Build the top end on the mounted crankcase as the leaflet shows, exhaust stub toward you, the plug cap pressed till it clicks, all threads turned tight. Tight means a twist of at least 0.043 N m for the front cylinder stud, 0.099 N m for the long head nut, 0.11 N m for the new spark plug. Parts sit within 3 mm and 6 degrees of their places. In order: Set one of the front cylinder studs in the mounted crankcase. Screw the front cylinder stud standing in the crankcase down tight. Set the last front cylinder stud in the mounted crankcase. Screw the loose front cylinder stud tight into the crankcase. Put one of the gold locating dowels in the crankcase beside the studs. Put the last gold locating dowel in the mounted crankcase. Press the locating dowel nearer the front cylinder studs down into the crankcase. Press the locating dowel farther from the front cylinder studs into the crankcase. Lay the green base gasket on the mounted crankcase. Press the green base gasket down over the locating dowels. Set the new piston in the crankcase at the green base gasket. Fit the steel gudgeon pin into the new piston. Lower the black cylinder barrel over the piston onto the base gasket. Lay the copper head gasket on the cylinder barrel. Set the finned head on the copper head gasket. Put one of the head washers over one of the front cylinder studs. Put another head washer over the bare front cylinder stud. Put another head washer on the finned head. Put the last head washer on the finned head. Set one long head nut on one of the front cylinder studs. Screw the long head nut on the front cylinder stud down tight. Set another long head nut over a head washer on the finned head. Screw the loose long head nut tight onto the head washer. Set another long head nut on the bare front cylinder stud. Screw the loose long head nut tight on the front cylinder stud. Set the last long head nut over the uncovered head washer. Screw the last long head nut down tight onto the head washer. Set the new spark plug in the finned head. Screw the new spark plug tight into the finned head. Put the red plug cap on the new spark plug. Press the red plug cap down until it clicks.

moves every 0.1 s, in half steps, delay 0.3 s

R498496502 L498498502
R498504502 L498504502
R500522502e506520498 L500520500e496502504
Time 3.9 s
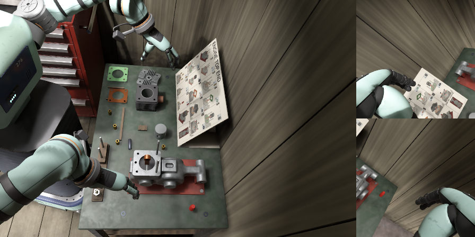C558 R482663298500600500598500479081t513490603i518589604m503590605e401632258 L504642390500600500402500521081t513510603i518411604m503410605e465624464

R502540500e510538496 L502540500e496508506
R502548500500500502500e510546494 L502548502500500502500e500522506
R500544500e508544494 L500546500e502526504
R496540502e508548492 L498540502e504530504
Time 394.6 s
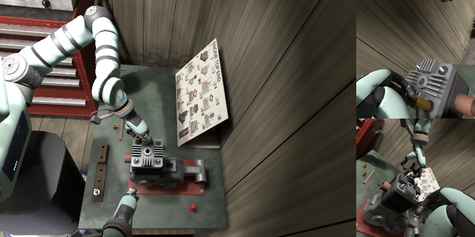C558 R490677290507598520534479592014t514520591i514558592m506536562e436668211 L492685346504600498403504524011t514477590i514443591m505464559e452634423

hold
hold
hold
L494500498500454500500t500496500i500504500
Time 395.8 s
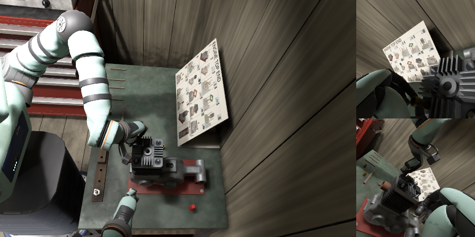C558 R490677289507598520534479592014t514520591i514558592m506536562e436668211 L491686345501600505453505412004t514473590i515449592m505464562e443613378

L500498504500614500500t501493496i502509495
L500496500498614499500t501492497i502508496m500500497
L498496499498614499500m500500497
L498496499498612499500
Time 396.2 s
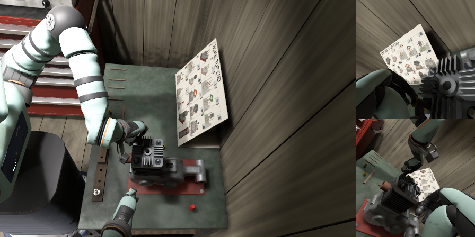C558 R490677290507598520534479592014t514520591i514558592m506536562e436668211 L491686345504600503418505443003t515473589i515451591m505464560e444614398

L498498499500612500500i501509496m500500497
L498498499500614500500i500509496
L498498499497614501500
L497498501497614501500m500500498
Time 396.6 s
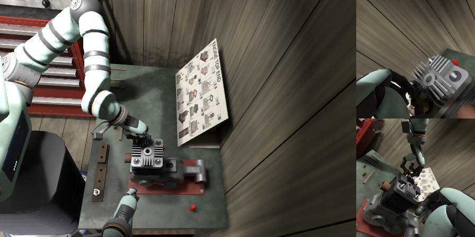C558 R491677290507598520534479592014t514520591i514558592m506536562e436668211 L492686345505600499403505525002t515472590i517451591m505464557e448630425

L500498500499612502500
L498498499499612502500e547584477
L496498498497614501500
L496498498497608503500i502509495m500499499
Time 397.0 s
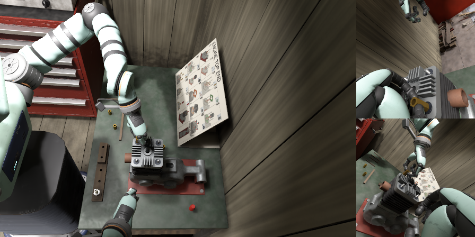C558 R490677289507598520534479592014t514520591i514558592m506536562e436668210 L492686345502600497456504590002t515472590i515450592m505464555e451647433

L496498498499600502500i502508495e548546418
L496498500500536500500t500497499i501504498e526542461
L497498503500450500500t500501500i499500500m500501501
L498498506500400500500t500501500i499498500
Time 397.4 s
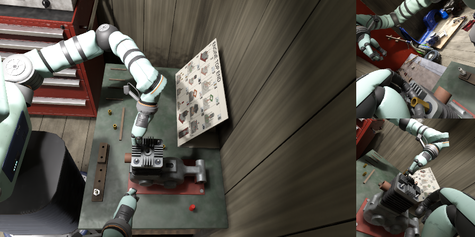C558 R491677290507598520534479592014t514520591i514558592m506536562e436668211 L492685344498600495536505593002t515472590i515450592m505463553e462660421

L498498506499388502500t500502500i499498500
L497496503499386502500t500503500i500498500
L497498501498386499500t500504500i500497500
L497498501498384499500i500495499m500500504
